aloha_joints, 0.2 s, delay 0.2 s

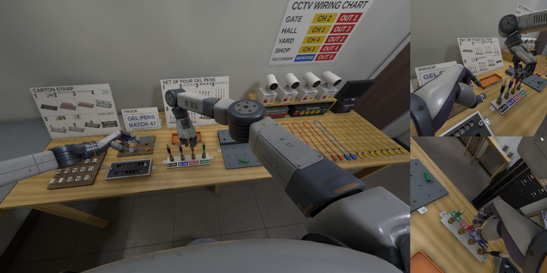R joints 82 -8 -99 36 109 -112 -150, 542 6 139, 0 0 -100, -96 -28 0, 6, tips 15 36 125, 24 56 126, 7 57 126, -10 40 66, -22 39 60. L joints 94 71 -127 100 21 23 99, 533 249 175, 3 -73 -68, -92 24 -30, 10, tips 15 -29 124, 15 -64 125, 7 -44 74, -10 -40 66, -21 -39 60. Torso joints 726. Base. Head -7 49. Camera 127 -9 655, 66 -8 -75, -12 -99 0
[1.640, 1.240, -2.222, 1.741, 0.373, 0.398, 1.732, 0.10, 0.015, -0.029, 0.124, 0.015, -0.064, 0.125, 0.007, -0.044, 0.074, -0.010, -0.040, 0.066, -0.021, -0.039, 0.060, 1.424, -0.145, -1.719, 0.622, 1.897, -1.948, -2.621, 0.06, 0.015, 0.036, 0.125, 0.024, 0.056, 0.126, 0.007, 0.057, 0.126, -0.010, 0.040, 0.066, -0.022, 0.039, 0.060, 0.726, 0.000, 0.000, 0.000, -0.120, 0.849]

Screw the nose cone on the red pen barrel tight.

[1.640, 1.240, -2.222, 1.742, 0.373, 0.397, 1.732, 0.11, 0.015, -0.029, 0.124, 0.015, -0.064, 0.125, 0.006, -0.044, 0.073, -0.010, -0.040, 0.066, -0.021, -0.039, 0.060, 1.423, -0.143, -1.717, 0.623, 1.899, -1.945, -2.614, 0.00, 0.015, 0.046, 0.121, 0.023, 0.054, 0.125, 0.006, 0.052, 0.124, -0.010, 0.040, 0.063, -0.021, 0.040, 0.057, 0.726, 0.000, 0.000, 0.000, -0.119, 0.849]
